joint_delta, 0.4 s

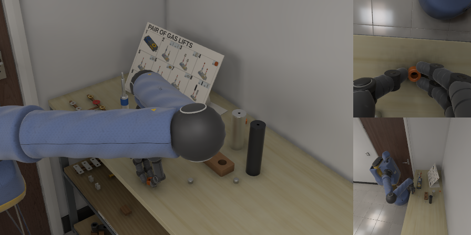R joints 117 58 -123 137 -73 2 78, 517 -313 24, 0 1 -100, 5 100 1, 13, tips 0 -18 176, 15 16 177, -15 19 178. Torso joints 552. Base. Camera -178 -1323 1114, 51 64 -57, 78 -62 0

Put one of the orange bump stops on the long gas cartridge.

R521497518502485533509487t500505498i500497499m500495499 B500500500
